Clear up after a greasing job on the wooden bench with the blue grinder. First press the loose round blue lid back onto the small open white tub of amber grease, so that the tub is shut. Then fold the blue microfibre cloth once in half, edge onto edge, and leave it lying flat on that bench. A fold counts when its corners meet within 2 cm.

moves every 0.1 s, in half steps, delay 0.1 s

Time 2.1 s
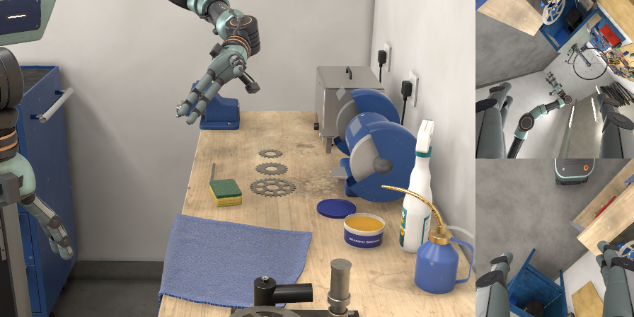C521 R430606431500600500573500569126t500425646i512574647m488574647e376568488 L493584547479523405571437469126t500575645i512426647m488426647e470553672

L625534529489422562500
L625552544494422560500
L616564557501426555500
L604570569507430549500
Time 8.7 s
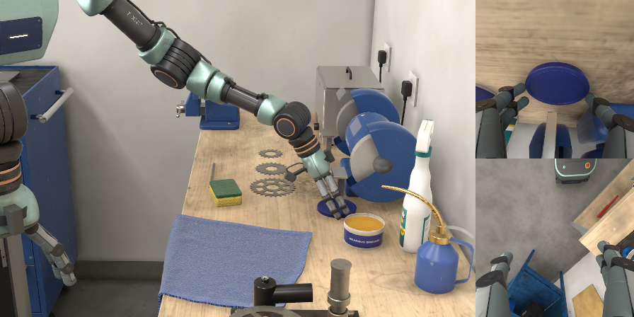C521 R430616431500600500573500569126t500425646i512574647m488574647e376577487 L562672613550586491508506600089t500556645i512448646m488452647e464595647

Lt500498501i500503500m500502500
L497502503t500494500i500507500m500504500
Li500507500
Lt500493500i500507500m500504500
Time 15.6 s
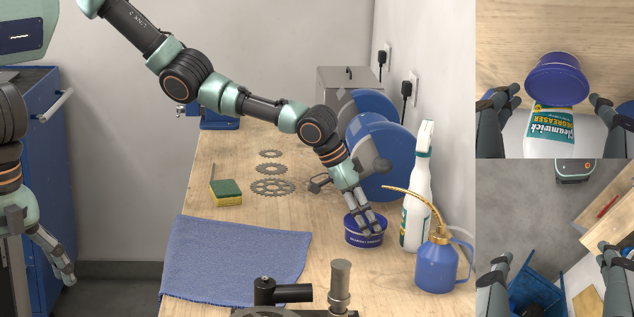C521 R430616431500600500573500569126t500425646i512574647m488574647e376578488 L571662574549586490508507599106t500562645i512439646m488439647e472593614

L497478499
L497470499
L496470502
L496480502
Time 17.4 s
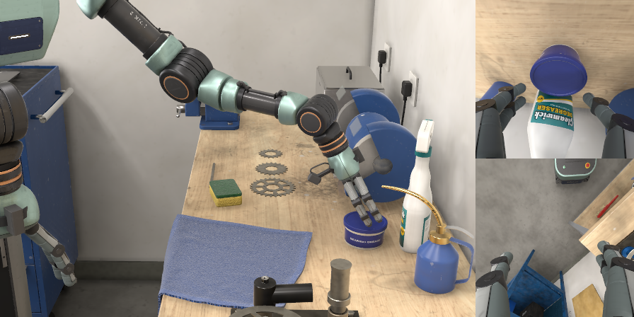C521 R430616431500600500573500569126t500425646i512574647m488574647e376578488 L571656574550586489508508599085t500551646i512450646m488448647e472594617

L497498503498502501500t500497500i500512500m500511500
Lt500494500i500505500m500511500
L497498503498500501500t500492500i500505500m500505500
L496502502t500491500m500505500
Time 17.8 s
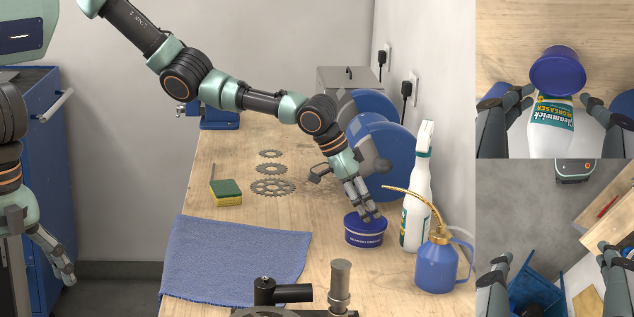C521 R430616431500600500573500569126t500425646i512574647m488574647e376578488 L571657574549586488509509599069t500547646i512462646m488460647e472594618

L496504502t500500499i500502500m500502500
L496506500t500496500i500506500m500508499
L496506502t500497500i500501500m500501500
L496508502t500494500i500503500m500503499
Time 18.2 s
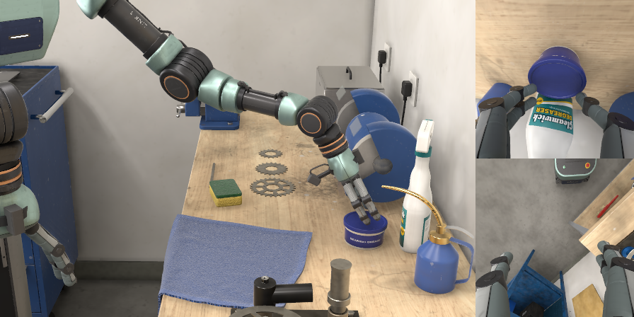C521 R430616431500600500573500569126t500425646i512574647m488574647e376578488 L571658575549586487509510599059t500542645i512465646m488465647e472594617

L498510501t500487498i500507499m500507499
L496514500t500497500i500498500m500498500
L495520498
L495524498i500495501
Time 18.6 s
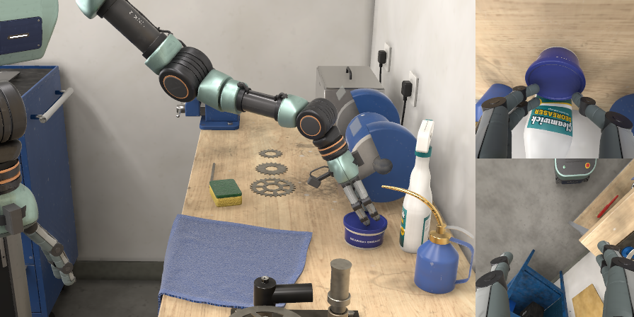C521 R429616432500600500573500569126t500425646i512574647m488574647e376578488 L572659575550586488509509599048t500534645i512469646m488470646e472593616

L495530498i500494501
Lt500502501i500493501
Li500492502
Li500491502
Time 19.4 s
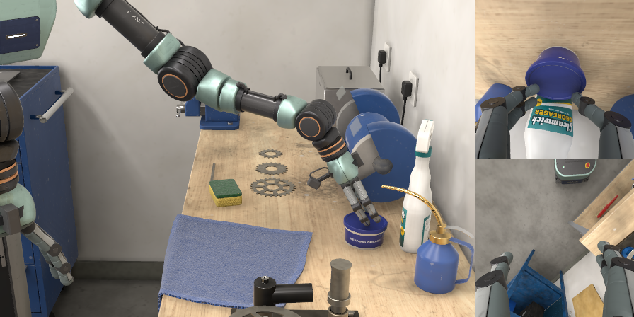C521 R429616431500600500573500569126t500425646i512574647m488574647e376577487 L572659575551585488509509599050t500535645i512469645m488465647e473593615

L496546500i500487502
L496552500t500504501
L496556500i500486503
L496560500i500485503
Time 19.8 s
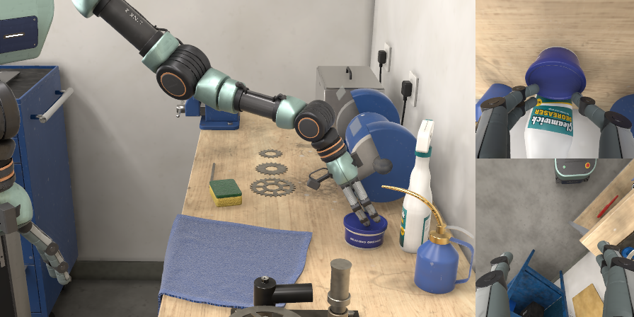C521 R428616432500600500573500569126t500425646i512574647m488574647e377577487 L572659575552585488509509599051t500535645i512469645m488465647e473592614

Lt500504502i500484503
Lt500504502i500483503
Lt500505502
Li500482503
L496558500i500481503
L496546500i500480503
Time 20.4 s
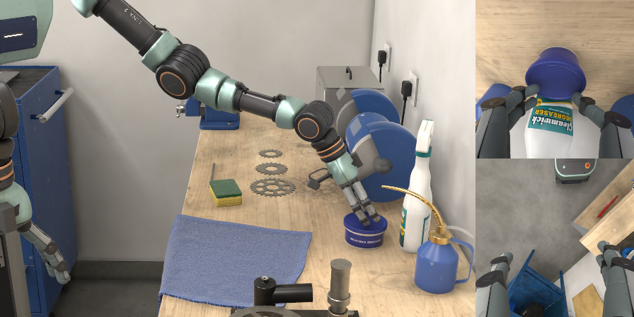C521 R428616432501600500573500569126t500425646i512574647m488574647e377577487 L572659575552585488509509599051t500535645i512469645m488465647e473592614

L496534500t500506502i500479503
L497520499i500479503
L497506499
L496492502
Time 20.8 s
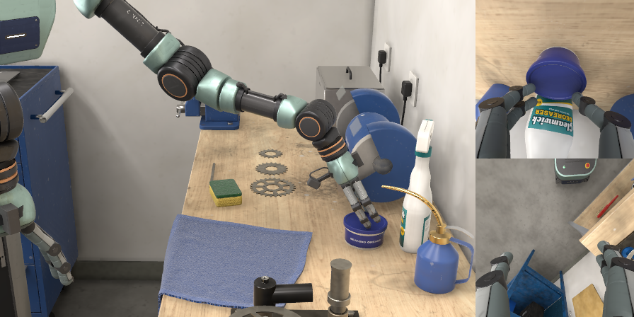C521 R429616431500600500573500569126t500425646i512574647m488574647e377577487 L572659574550586488509509599060t500537646i512454649m488465647e473593615

L495476504t500495499i500501498m500504499
L481460506497502499500t500483496i500515498m500511498
L460450505497500499500t500473492i500524496m500517496
L434456504496496502500t500477493i500523497m500516497
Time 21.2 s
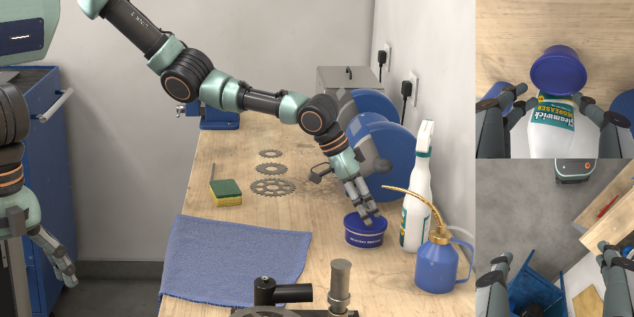C521 R430616431500600500573500569126t500425646i512574647m488574647e376578488 L571655574549586488509509599056t500533646i512453648m488468646e471594619

L417466500496492506500t500512502i500505500m500491502
L416490494495484513500t500520505
L421510490491476519500
L424520488490470522500i500497500
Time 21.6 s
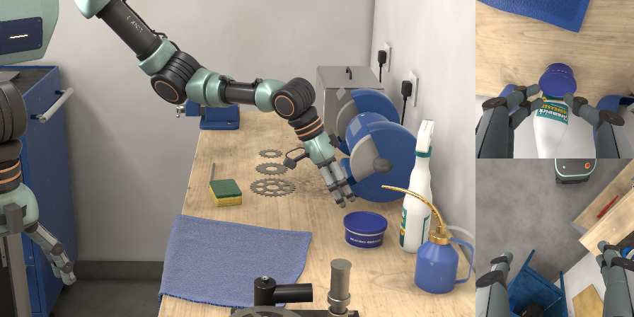C521 R429616432500600500573500569126t500425646i512574647m488574647e376578488 L554649575545589489500513599046t500531645i512467647m488469646e464600630

L427520489490470522500
L426520492493470523500
L426518492495470522500
L426518492496470521500
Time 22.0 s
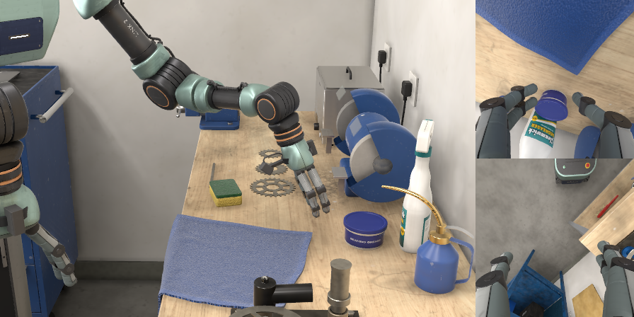C521 R430616431500600500573500569126t500425646i512574647m488574647e376578488 L540654573534594491479517596053t500536646i512466646m488465647e460603631

L430518490496470521500
L430520490497468523500
L428520491500468524500
L430518492501470522500
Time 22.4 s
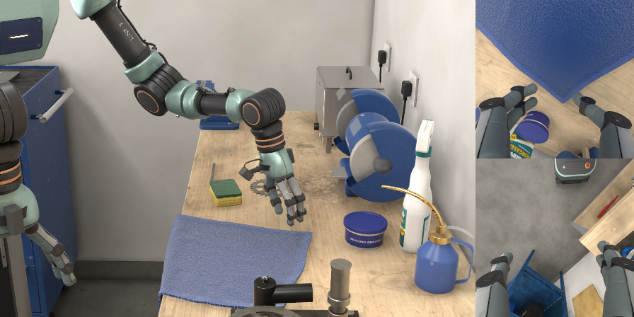C521 R430616431500600500573500569126t500425646i512574647m488574647e376578488 L525658571520598495455514588054t500536646i512465646m488465647e455606629

L430516492501470522500
L435516492503472521500
L442518493504474518500
L461524496501484513500
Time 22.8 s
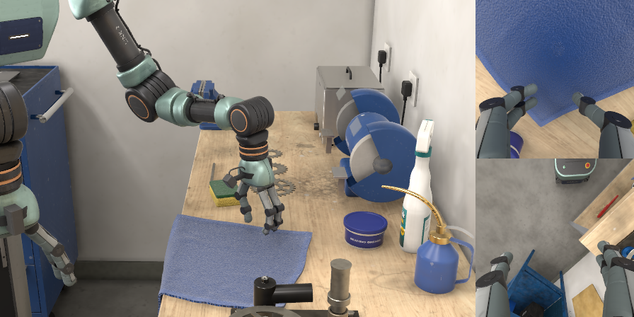C521 R430616431500600500573500569126t500425646i512574647m488574647e376578488 L511662569506600499436505577054t500536646i512465646m488465647e450609626

L479534498501492506500
L492536501
L499532503
L507522510
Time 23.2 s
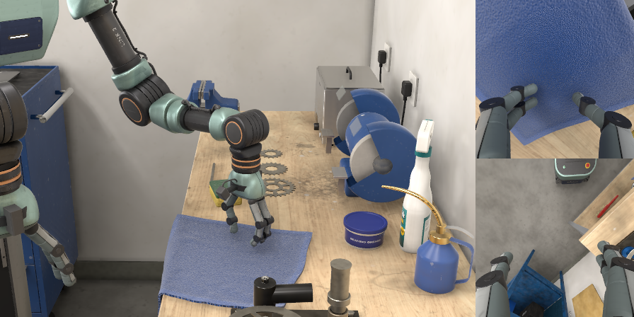C521 R430616431500600500573500569126t500425646i512574647m488574647e376578488 L505669568500600500430500571054t500536646i512465646m488465647e447610623

L515512518
L525504526
L529500531
L527498530
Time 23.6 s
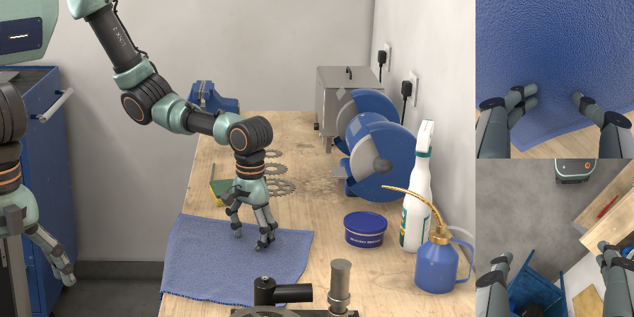C521 R429616431500600500573500569126t500425646i512574647m488574647e376578488 L509672572500600500430500571053t500536646i512466646m488465647e450609626

L519498522
L511494515
L504486509i500499501
L500470504
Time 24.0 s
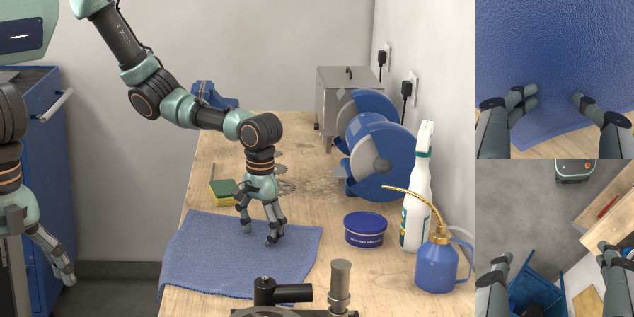C521 R430616431500600500573500569126t500425646i512574647m488574647e376578488 L513671576500600500430500571053t500536646i512466646m488465647e453607628

L495458504
L482456513500502500500
L464464527500508500500
L440476547500514500500i500501499
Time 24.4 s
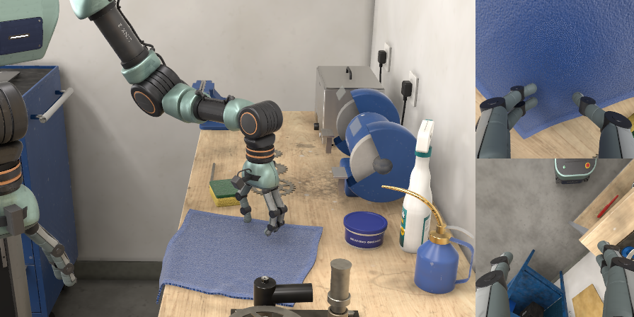C521 R430616431500600500573500569126t500425646i512574647m488574647e376578488 L511664578500600500431500572054t500536646i512464647m488465647e453606635

L421490562500518500500
L413496570500520500500
L410496572500522500500
L414496567501520502500
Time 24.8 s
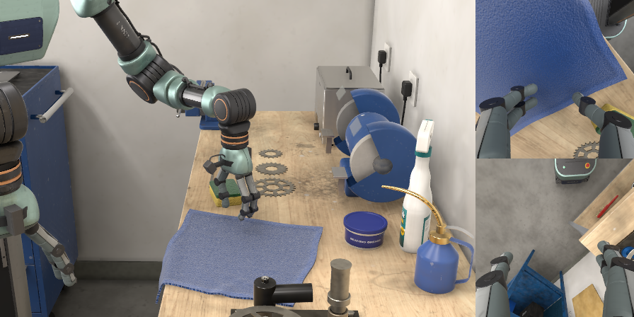C521 R430616431500600500573500569126t500425646i512574647m488574647e376578488 L498662589501600500439500580054t500536646i512466646m488465647e448603652

L415498565501520502500
L430498554499516503500
L448498541498512501500
L471496522
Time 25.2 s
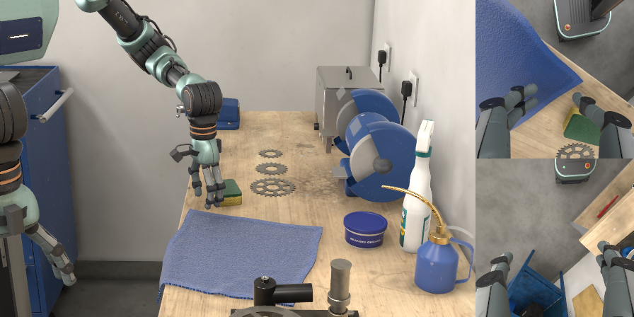C521 R430616432500600500573500569126t500425646i512574647m488574647e376577487 L481661602500600500451500587054t500536646i512466646m488465647e445589672

L488498508501502502500
hold
hold
hold
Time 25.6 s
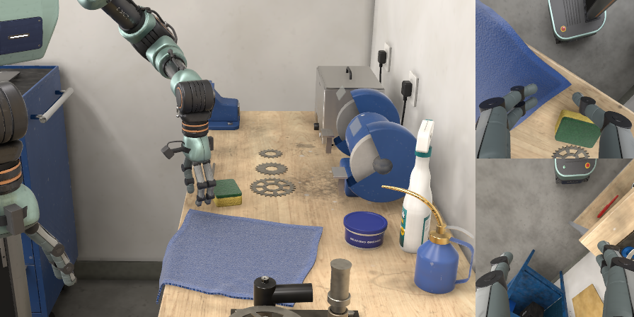C521 R430616431500600500573500569126t500425646i512574647m488574647e376577487 L477661605500600500454500589054t500536646i512466646m488465647e446585676

hold
L497498503
hold
hold
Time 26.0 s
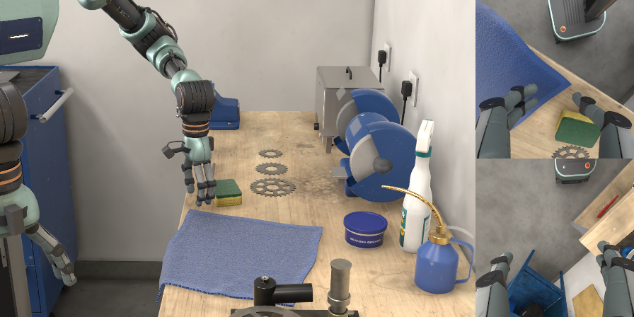C521 R430616432500600500573500569126t500425646i512574647m488574647e376577488 L477662605499600500454500589054t500536646i512466646m488465647e446585676

hold
L498514496t500499500m500501500
L499530494t500492499i500505500m500506499
L497538493t500496500i500503500m500503500
L498532495t500494499i500505500m500505500
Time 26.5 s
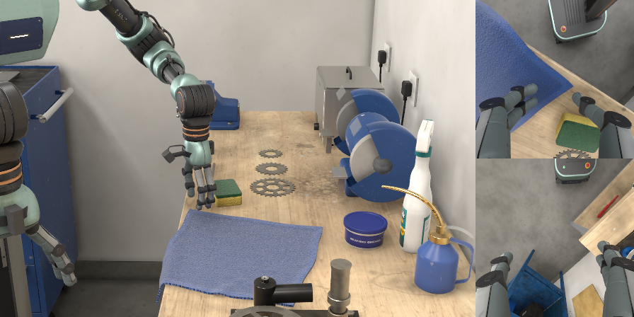C521 R430616432500600500573500569126t500425646i512574647m488574647e376577488 L478665605499600500454500589051t500535646i512466646m488466647e442589674

L496526495t500486497i500512498m500511498
L497518497t500497500i500502500m500502500
L498514501t500503501m500499500
L498514501i500495501
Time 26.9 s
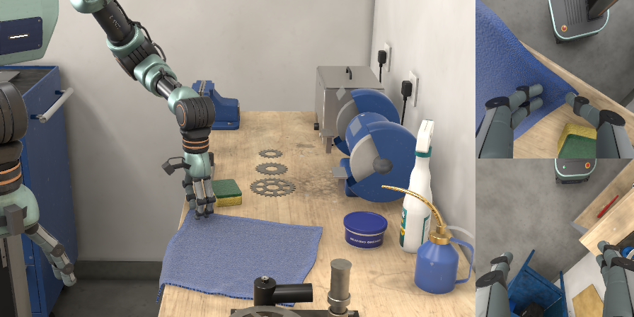C521 R430616431500600500573500569126t500425646i512574647m488574647e376577488 L477671603499600500454500589031t500523644i512475646m488475646e437596670

L498508501
Lm500497501
Lt500503500i500497501
Lt500504500i500496501m500496501
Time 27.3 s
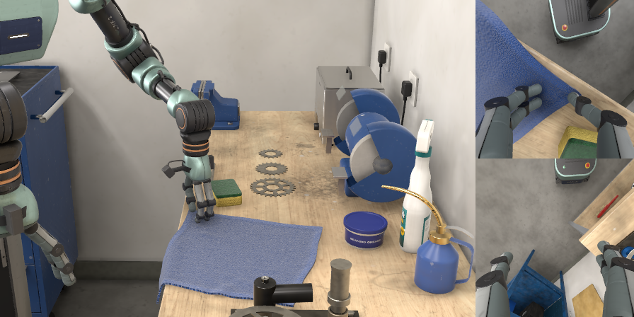C521 R429616431500600500573500569126t500425646i512574647m488574647e376577488 L478672603500600500454500589039t500529645i512472646m488472646e436597669

Lt500497501i500502501m500502501
L500504500i500504501m500503501
L501504497m500504501
L501504497t500495500i500505500m500504500
L501504497t500494500i500505500m500505500
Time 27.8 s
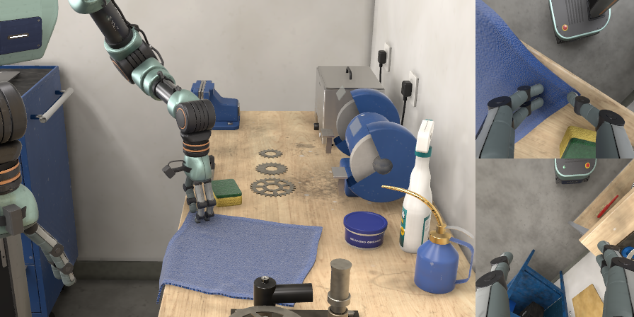C521 R429616431500600500573500569126t500425646i512574647m488574647e376577487 L478672603500600500454500589035t500527646i512475647m488475646e436597668

L501504497t500494500i500505500m500505500
L503504497t500494499i500505500
L501504497t500494499i500505500m500504500
L501504497t500494500i500505500m500504500
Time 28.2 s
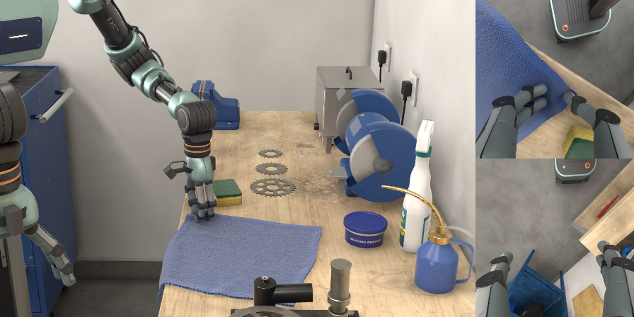C521 R429616431500600500573500569126t500425646i512574647m488574647e376577487 L479672601500600500454500589024t500522645i512481646m488481646e436598667

L500504496i500504500m500504500
L500504496t500496500i500504500
L501504497t500495500i500504500m500503501
L503504497t500495500i500504501m500503501
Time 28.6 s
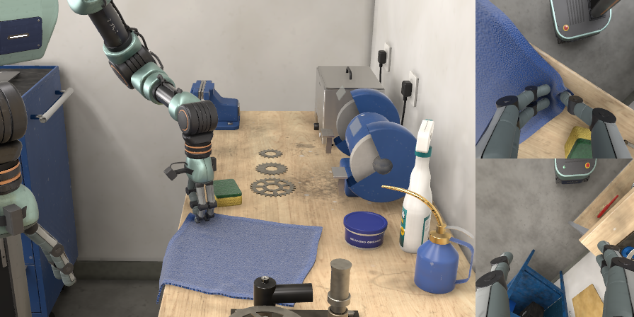C521 R429616431500600500573500569126t500425646i512574647m488574647e376577487 L479672600500600500454500589014t500517645i512485646m488485646e435600665

L502504495t500495500i500504501m500503501
L502504495t500495500i500504500m500504500
L503504497t500495500i500505500m500504500
L501504497t500495500i500504500
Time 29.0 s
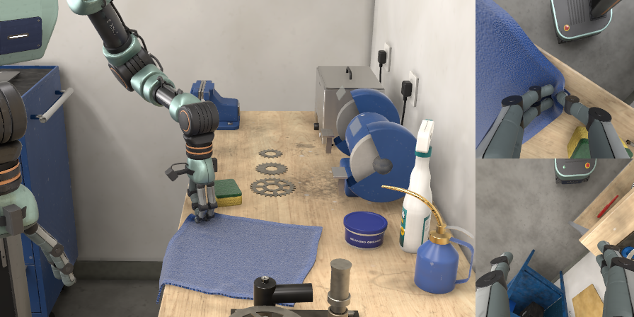C521 R429616431500600500573500569126t500425646i512574647m488574647e376577487 L480672599500600500454500589003t500511645i512491646m488490646e435601664

Lt500498500i500504500m500503501
L500504500t500501500i500505500m500503501
Li500505500m500504501
Li500505500m500505500
